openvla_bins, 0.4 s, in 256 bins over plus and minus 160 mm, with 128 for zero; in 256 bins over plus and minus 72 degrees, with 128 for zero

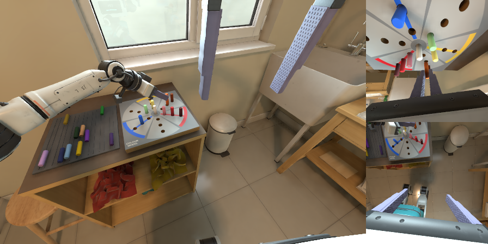R 105 -61 237, 0 70 71, 99 -10 10, 128. L -90 -120 637, 50 14 85, -71 -50 50, 13. Base. Camera 449, 0 -70 -71

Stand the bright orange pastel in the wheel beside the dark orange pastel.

128 128 128 128 128 128 255 127 137 137 128 128 128 19 128 128 128
